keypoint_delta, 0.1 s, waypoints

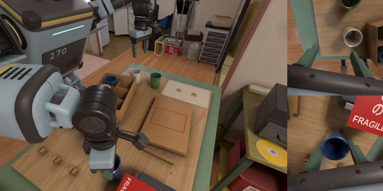R -77 397 181, 0 100 0, 5 0 -100, 58. L -5 313 727, -1 100 1, -66 0 -75, 74. Base. Camera 477, 2 64 77, 100 -4 0

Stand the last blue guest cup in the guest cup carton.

R499420510501500495503500505 L500500500 B500500500
